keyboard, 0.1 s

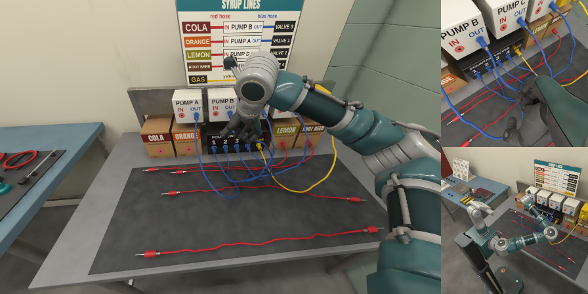R 27 303 390, -55 83 4, 70 44 57, 16, tips 17 25 107, 17 69 108, 7 44 74, -10 40 66, -21 39 60. Base. Head -6 41. Camera 567, 0 66 75, 100 0 0

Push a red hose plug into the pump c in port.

> a23 s2 i1 q4 l1
